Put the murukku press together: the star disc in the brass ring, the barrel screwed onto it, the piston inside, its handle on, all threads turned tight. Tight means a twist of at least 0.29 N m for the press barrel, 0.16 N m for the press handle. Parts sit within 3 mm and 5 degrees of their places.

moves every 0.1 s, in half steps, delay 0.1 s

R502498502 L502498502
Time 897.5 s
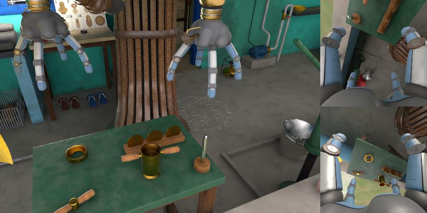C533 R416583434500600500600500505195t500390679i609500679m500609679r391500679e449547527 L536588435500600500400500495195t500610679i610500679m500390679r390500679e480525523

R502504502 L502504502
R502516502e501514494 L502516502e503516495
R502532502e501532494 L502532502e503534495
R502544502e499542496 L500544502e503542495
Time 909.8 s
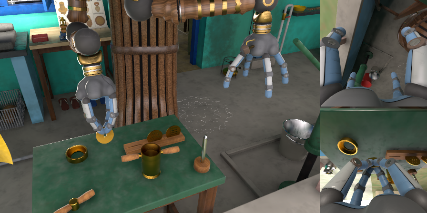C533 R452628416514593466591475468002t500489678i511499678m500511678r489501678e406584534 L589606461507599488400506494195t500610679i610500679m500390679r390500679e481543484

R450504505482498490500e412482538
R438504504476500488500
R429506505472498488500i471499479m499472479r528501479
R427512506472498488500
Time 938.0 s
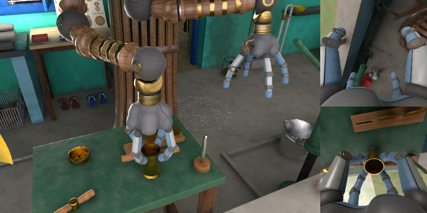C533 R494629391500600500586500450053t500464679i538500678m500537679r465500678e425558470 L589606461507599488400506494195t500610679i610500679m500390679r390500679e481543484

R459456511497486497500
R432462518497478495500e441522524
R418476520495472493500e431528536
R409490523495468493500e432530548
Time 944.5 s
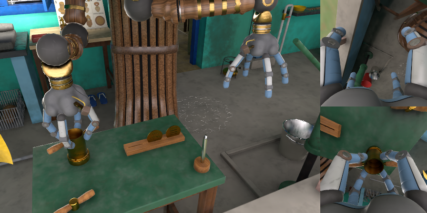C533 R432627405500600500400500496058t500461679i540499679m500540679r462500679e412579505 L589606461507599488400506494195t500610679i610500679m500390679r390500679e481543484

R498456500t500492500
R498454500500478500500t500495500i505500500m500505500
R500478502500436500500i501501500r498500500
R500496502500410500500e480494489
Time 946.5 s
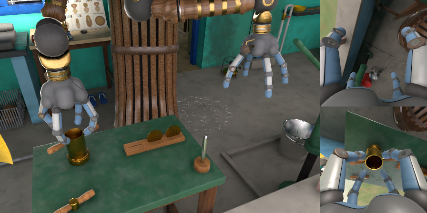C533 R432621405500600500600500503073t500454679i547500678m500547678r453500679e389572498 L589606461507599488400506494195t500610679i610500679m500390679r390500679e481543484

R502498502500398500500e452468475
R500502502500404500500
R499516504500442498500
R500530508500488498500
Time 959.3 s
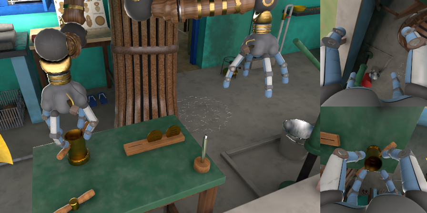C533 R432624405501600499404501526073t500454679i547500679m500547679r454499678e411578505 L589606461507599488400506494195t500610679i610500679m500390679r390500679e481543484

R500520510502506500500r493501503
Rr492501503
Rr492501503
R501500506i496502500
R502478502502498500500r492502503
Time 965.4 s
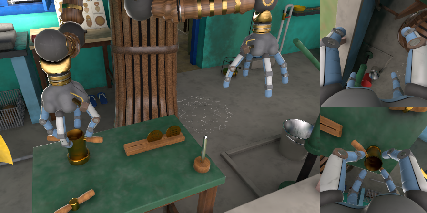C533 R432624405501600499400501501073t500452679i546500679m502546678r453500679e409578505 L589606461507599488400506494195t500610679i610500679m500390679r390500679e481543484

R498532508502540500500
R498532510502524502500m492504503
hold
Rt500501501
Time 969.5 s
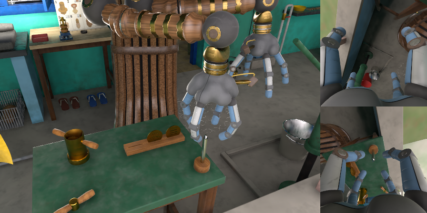C533 R535611396500600500440500420077t500452679i549500679m500549679r451500679e452541460 L589606461507599488400506494195t500610679i610500679m500390679r390500679e481543484

R487548503t500512500i488500500m500488500r512500500e496504501
R491550504t500513500i487500500m500487500r513500500e498500500
R493540503t500512500i487500500m500487500r513500500e502496498
R499520504t500505498i494500498m500494498r506500498e504494499
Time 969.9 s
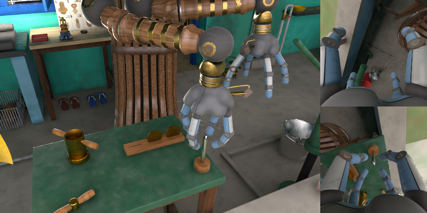C533 R533620396500600500440500420053t500465679i537500679m500537679r463500679e451542460 L589606461507599488400506494195t500610679i610500679m500390679r390500679e481543484

Rt500512495i483500493m500483493r517500493
Rt500501499i499500499m500498499r502500499
R497498503t500506498i491500497m500491497r509500497
Rt500509496i487500494m500487494r513500494
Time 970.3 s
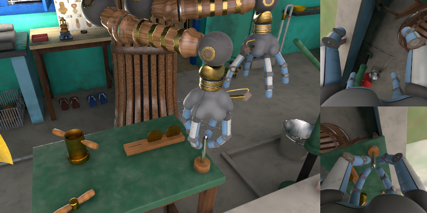C533 R533622396500600500440500420033t500473677i526500676m500526676r474500676e451542460 L589606461507599488400506494195t500610679i610500679m500390679r390500679e481543484

Rt500512494i483500491m500483491r517500491
R498498502t500497504i505500505m500505505r495500505
Rt500489506i514500508m500510508r486500508
Rt500495503i505500504m500507505r494500504
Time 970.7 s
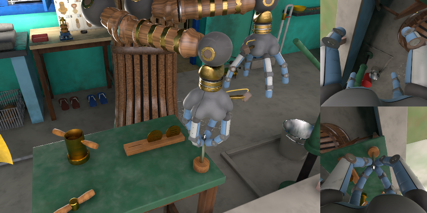C533 R533622396500600500440500420021t500478676i519500675m500519674r481500675e451542460 L589606461507599488400506494195t500610679i610500679m500390679r390500679e481543484

Rt500511494i485500492m500486492r515500492
Rt500501501i500500501m500500501r500500501
Rt500500502i502500503m500502503r498500503
Rt500497504i510500505m500505505r495500505
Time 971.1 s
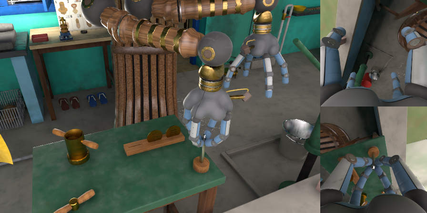C533 R533622396500600500440500420019t500479677i519500676m500518675r481500675e451542460 L589606461507599488400506494195t500610679i610500679m500390679r390500679e481543484

Rt500503501m500499502r501500502
Rt500504501m500496501r504500501
Rt500505500m500495500r505500500
Rt500505500m500495500r506500500
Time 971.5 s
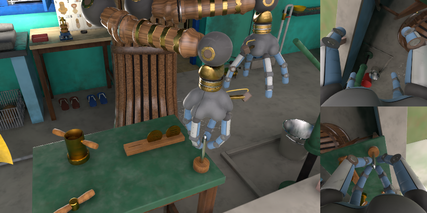C533 R533622396500600500440500420019t500480679i526500679m500519679r480500679e451542460 L589606461507599488400506494195t500610679i610500679m500390679r390500679e481543484

Rt500506500m500494500r506500500
Rt500505500m500495500r506500500
Rt500500499r506500499
Rt500500499m500499499r506500499
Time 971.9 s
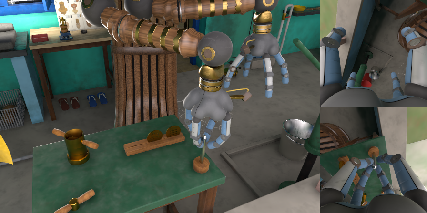C533 R533622396500600500440500420010t500485680i526500679m500515680r487500680e451542460 L589606461507599488400506494195t500610679i610500679m500390679r390500679e481543484

Rt500505497i496500498m500493496r505500497
Rt500515493i484500492m500481489r515500490
Rt500521488i473500484m500470480r526500481
Rt500521487i474500485m499470479r527500480
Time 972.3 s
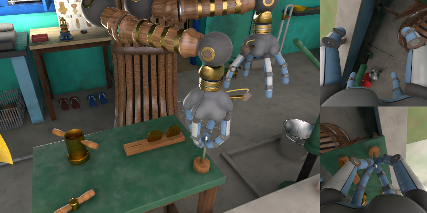C533 R533622396500600500440500420005t500487678i522501677m501512679r491500677e451542460 L589606461507599488400506494195t500610679i610500679m500390679r390500679e481543484

Rt500516490i482499490m499476484r520500486
R500490502i483499491
R500478502
R484462500500494500500
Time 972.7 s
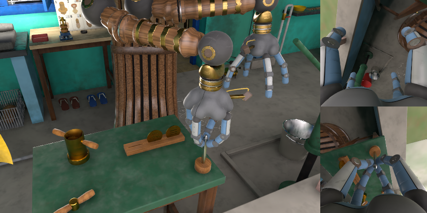C533 R533621396500600500440500420004t500488678i521501677m501512678r492500677e451542460 L589606461507599488400506494195t500610679i610500679m500390679r390500679e481543484

R460452497500486500500
R436454494500476500500t500518489i480499489m499473482r523500484
R416464489500468500500t500520487i477499486m499470479r526500481
R405472487502466500500t500522485i474499484m499467476r528500478e422508491
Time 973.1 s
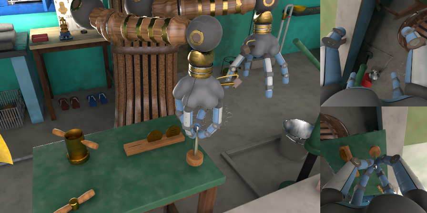C533 R523612395500600499452499413004t500488678i521501677m501511678r492500677e442544459 L589606461507599488400506494195t500610679i610500679m500390679r390500679e481543484

R402476488502466500500
R402478488502464500500m499468476
R402478490502464500500
R402478488502464502500
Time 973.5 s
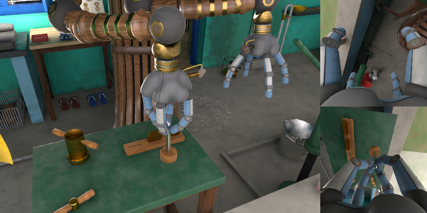C533 R502607392501600499477500403004t500488678i521501676m501511678r493500677e424547459 L589606461507599488400506494195t500610679i610500679m500390679r390500679e481543484

R405478487502464502500e431494497
R404480489502464500500e431490497
R402478488502464500500e432490501
R403478486502464502500e436488502
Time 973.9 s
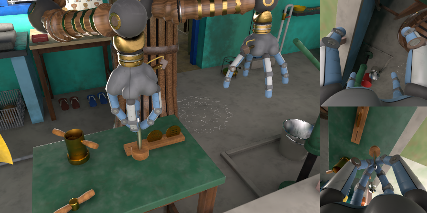C533 R481602389501600500504500400004t500488678i521501676m501511678r493500677e408548461 L589606461507599488400506494195t500610679i610500679m500390679r390500679e481543484

R404478489502466502500e438488502
R405476493500466500500e437490508
R405476501500464500500e435492514
R407478514502464500500e434492518
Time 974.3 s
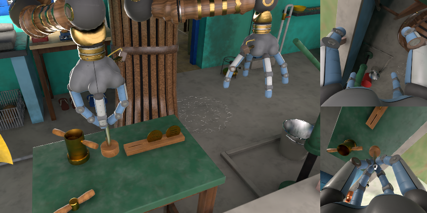C533 R460598387501600499531499405004t500488678i521501676m501511678r493500677e392547463 L589606461507599488400506494195t500610679i610500679m500390679r390500679e481543484

R410478527502466502500t500522485i475499485m498468476r528500479e422484519
R418478535500468502500e408466516
R429482542502470500500e405452513
R443486543502474500500e416448510
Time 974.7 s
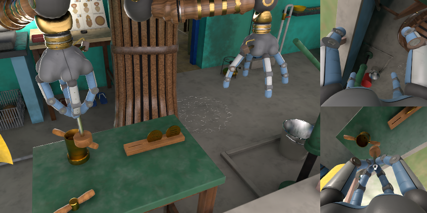C533 R440593393500600499555499417004t500488678i521501676m500511678r493500677e374544469 L589606461507599488400506494195t500610679i610500679m500390679r390500679e481543484

R455488535502480500500e438460511
R470490524502486500500
R489494512
hold
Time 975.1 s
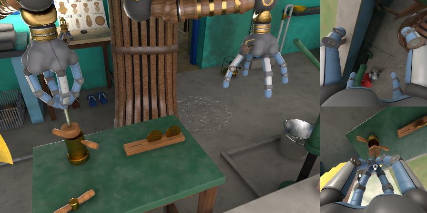C533 R431592399500600499566499425004t500488678i521501676m500511678r493500677e359536473 L588606461507599488400506494195t500610679i610500679m500390679r390500679e481543484

hold
R502498502502500500500
hold
hold
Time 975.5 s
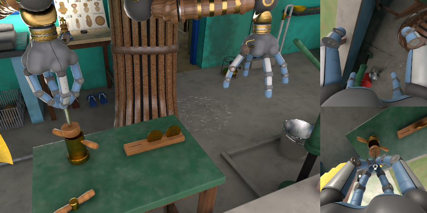C533 R431592399500600501566500425004t500488678i521501676m500511678r493500677e359536473 L589606461507599488400506494195t500610679i610500679m500390679r390500679e481543484

Rt499523485i476499486m498467476
hold
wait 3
R505496503
hold
